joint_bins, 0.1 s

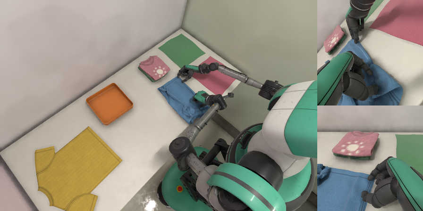R joints 21 44 -24 77 82 -34 9, 562 -270 14, 10 63 -77, 99 -14 1, 16, tips 15 25 124, 15 68 125, 6 44 74, -10 40 67, -21 39 60. L joints 51 -7 -89 82 10 -77 73, 364 -218 18, 0 0 -100, -94 33 0, 13, tips 15 -27 125, 15 -67 126, 6 -43 75, -10 -41 66, -21 -39 60. Torso joints 277. Base. Camera 235 414 992, 26 -39 -88, -71 -69 10

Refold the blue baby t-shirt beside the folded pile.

128 128 128 128 128 128 128 27 128 128 128 128 127 128 128 128 128 128 128 128 128 128 128 128 128 128 128 128 128 128 11 128 127 128 128 129 128 128 128 128 128 128 128 128 128 128 128 128 128 128
